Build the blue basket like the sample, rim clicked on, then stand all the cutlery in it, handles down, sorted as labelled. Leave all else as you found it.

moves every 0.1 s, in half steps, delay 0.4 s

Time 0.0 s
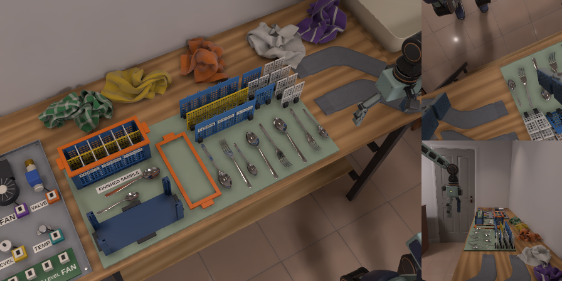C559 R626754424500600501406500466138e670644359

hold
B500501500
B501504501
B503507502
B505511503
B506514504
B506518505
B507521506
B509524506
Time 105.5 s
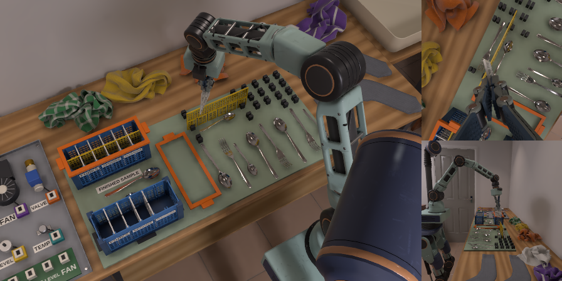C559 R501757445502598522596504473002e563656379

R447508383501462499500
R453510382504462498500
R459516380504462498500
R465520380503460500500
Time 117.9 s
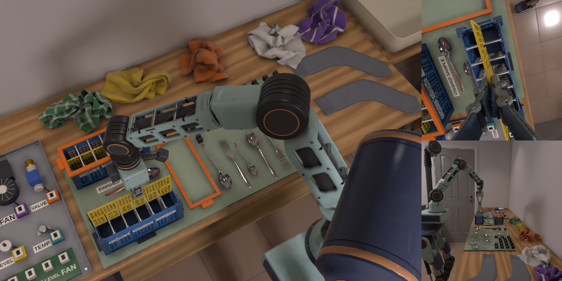C559 R460768371499600501548501412002e539660363

R501510501
R500512500
R500510500
R500508500
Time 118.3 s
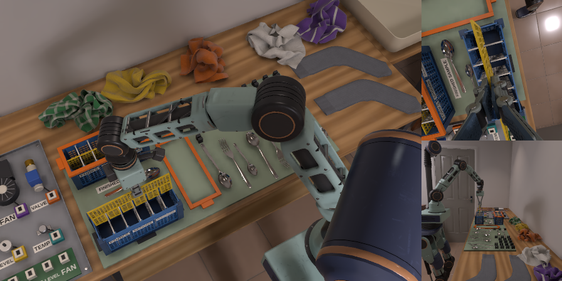C559 R459767371503600503548501412002e537661362

hold
R500502500
hold
hold
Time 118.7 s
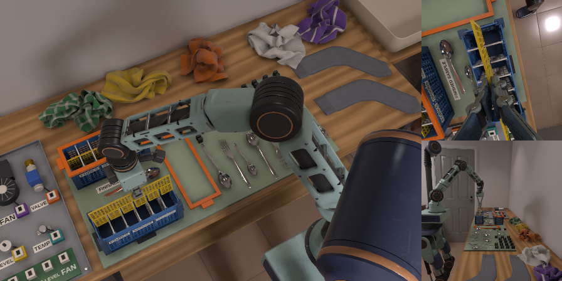C559 R459770371503600503548501412002e536662363

R500516500
R500532500
R501542499
R503550500
R503540503
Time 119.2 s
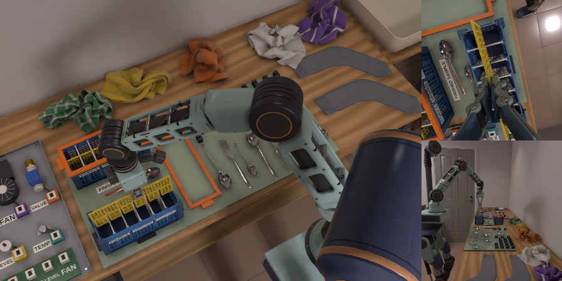C559 R459770371503600503548501412002e535662363

R506536503
R504542504
R506546503499500499500
R506550503
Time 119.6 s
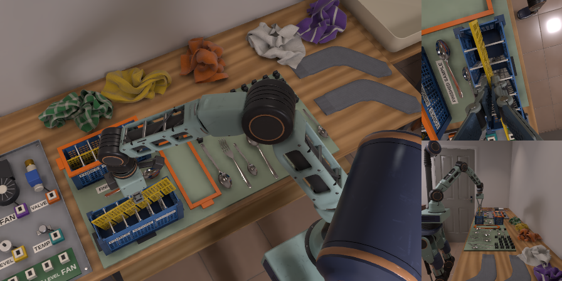C559 R459776371504600504548502412002e533664363

R506554503
hold
hold
R506554503
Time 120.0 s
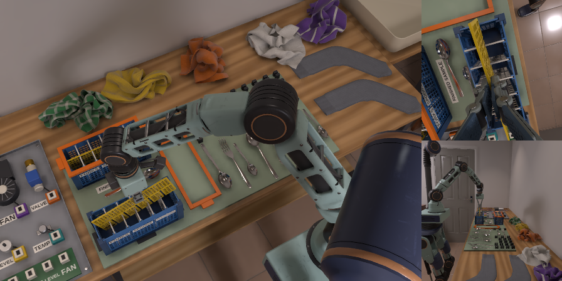C559 R459776371502600504548502412002e533664364

hold
hold
R506538503
R506522503
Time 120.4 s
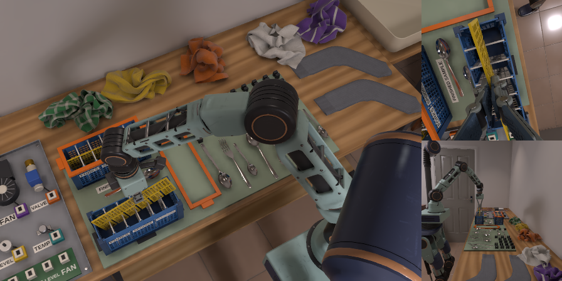C559 R459776371502600504548502412002e533664364

R506496503
R504468501
R501442501
R499432499
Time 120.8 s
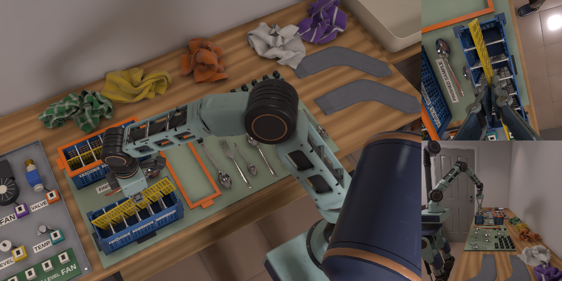C559 R459776371502600503548502412002e533664364

R499436499
R500442500
R499458501
R500474500
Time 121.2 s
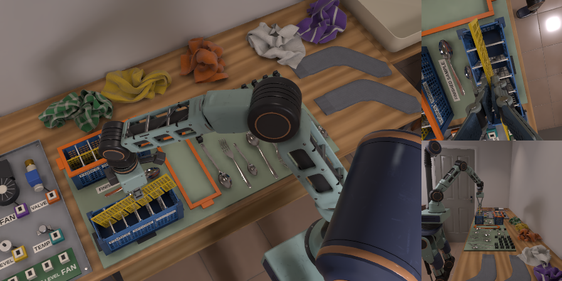C559 R460768371503600503548501412002e537661362

R500490500
hold
hold
hold
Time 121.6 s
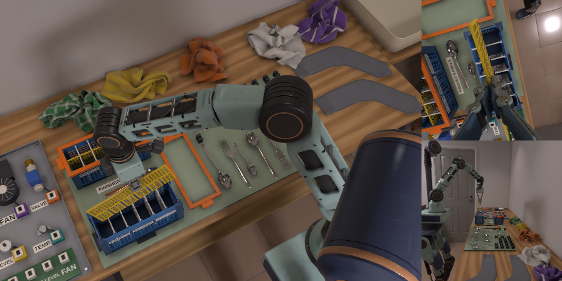C559 R460757371503600503548501412002e540658361

hold
R500508500496500504500
R501518501493500510500
R503528503488500519500
R504538501486500525500
R503540503487500523500
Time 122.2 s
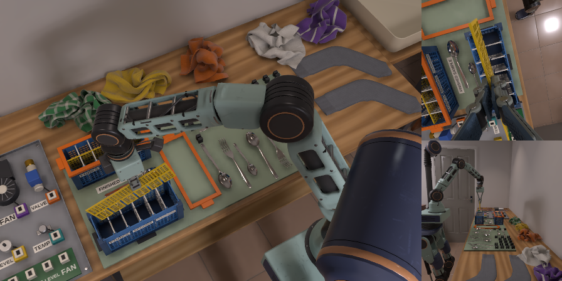C559 R459756371503600503548501412002e540658361

R503536503490500518500
R501526501495500509500
R500518500
R500510497
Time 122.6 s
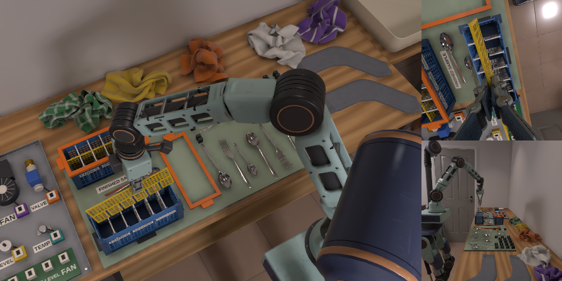C559 R460763371488599494548501412002e547656364

R500504500
hold
hold
hold
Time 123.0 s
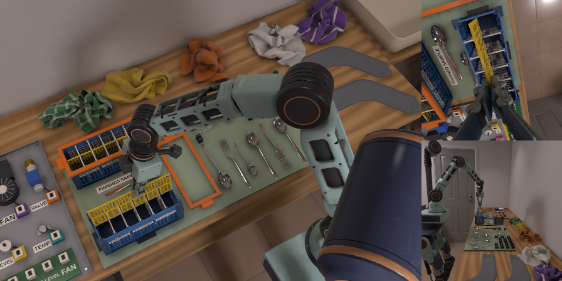C559 R460768371483598491548500413002e547656366

R497504500
R497508500
R499510501
R500510500
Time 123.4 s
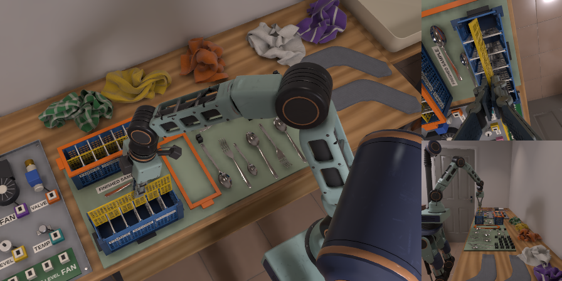C559 R460769371483598491548500412002e547656366

R500512500
R500512500
hold
hold
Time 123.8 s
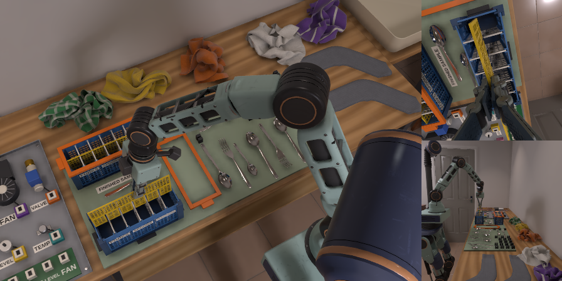C559 R460770372483598491548501412002e546657367

hold
R500516500
R500532500
R500540500
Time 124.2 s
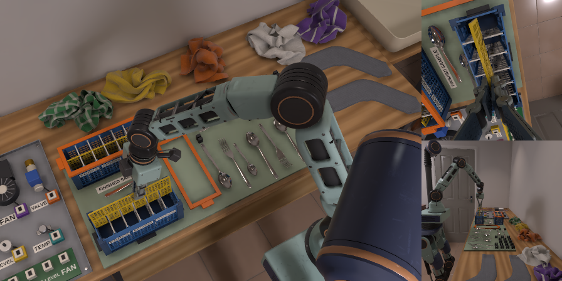C559 R460772372483598491548500412002e546657367

R501538499
R501530499
R500518500
R501514501
